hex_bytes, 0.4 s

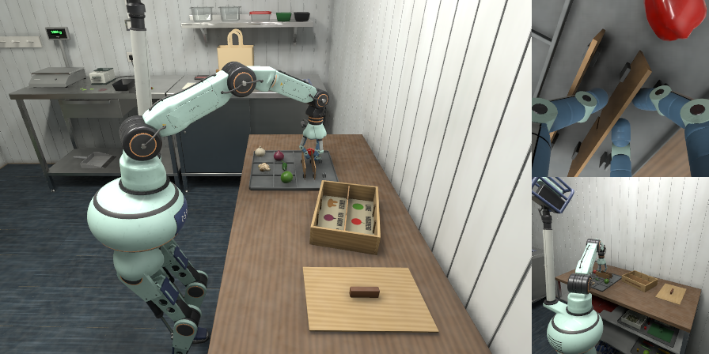R 195 625 1301, 0 100 -1, 100 0 -4, 25, tips 0 -21 147, 18 10 146, -17 11 147. Base. Camera 673, -1 49 87, 100 1 0

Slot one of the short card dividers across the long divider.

800800800800800800E438008418027D87E78018427DA800800800800
